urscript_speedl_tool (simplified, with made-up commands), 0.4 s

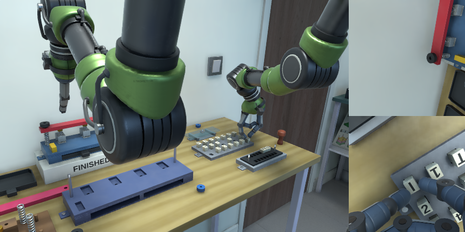R 301 427 997, -5 100 -5, -99 -6 -16, 0, tips 0 -4 144, 12 21 146, -12 -22 98. L -312 168 723, -48 55 68, 32 83 -45, 126, tips 0 75 145, 12 -74 147, -12 -74 147. Base. Camera 471, 1 34 94, 100 -2 0

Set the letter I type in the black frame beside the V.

right: speedl(in_tool([-0.001, -0.003, 0.019, 0.00, 0.00, 0.00]), a=5)
right: rq_move(255)
right: set_thumb([0.000, 0.000, 0.000])
right: set_index([0.000, 0.000, 0.000])
right: set_middle([0.000, 0.000, 0.000])
left: speedl(in_tool([0.000, 0.000, 0.000, 0.00, 0.00, 0.00]), a=5)
left: rq_move(0)
left: set_thumb([0.000, 0.000, 0.000])
left: set_index([0.000, 0.000, 0.000])
left: set_middle([0.000, 0.000, 0.000])
set_base([0.000, 0.000, 0.000])
